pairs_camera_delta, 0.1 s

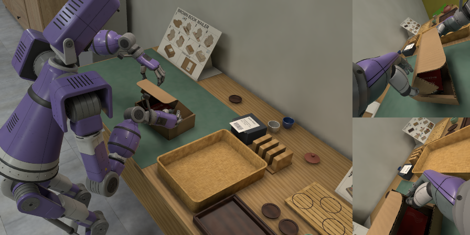R 2 -20 1614, 38 -26 89, 84 49 -22, 1, tips 16 35 124, 21 50 125, 5 52 125, -12 50 121. L -111 -166 1747, 12 83 55, -92 -12 38, 51, tips 15 -14 124, 21 -79 125, 4 -80 125, -13 -80 122. Base. Camera 1894, 4 -80 -60

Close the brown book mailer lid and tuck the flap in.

R: position x=-1 y=+1 z=+0 rotation rx=+0.0 ry=-0.5 rz=+0.2 grip=-1 thumb thumb_x=+1 thumb_y=+4 thumb_z=-1 index index_x=+0 index_y=-1 index_z=+0 middle middle_x=+0 middle_y=-2 middle_z=-1 ring ring_x=+0 ring_y=+0 ring_z=+0 | L: position x=-10 y=+2 z=+0 rotation rx=+0.1 ry=-1.6 rz=-1.2 grip=-1 thumb thumb_x=+0 thumb_y=+0 thumb_z=+0 index index_x=+0 index_y=+0 index_z=+0 middle middle_x=+0 middle_y=+0 middle_z=+0 ring ring_x=+0 ring_y=+0 ring_z=-1 | base forward=+0 left=+0 turn_left=+0.0
